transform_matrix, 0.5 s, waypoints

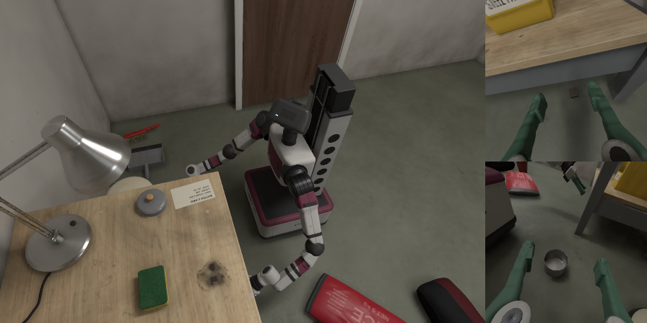R 474 -27 222, -14 88 -44, 99 16 -1, 100. L 443 474 197, 83 7 -56, 8 -100 0, 70. Camera 523 856 1690, -18 -60 -78, -96 27 1
right matrix: -0.063 0.988 -0.144 0.474 0.440 0.157 0.884 -0.027 0.896 -0.007 -0.445 0.222; gripper: 0.100
left matrix: 0.558 0.084 0.826 0.443 0.043 -0.996 0.072 0.474 0.829 -0.004 -0.559 0.197; gripper: 0.070

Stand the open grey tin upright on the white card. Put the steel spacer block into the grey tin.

right matrix: -0.063 0.988 -0.144 0.474 0.440 0.157 0.884 -0.027 0.896 -0.008 -0.444 0.103
left matrix: 0.558 0.084 0.826 0.443 0.043 -0.996 0.072 0.473 0.829 -0.004 -0.559 0.077
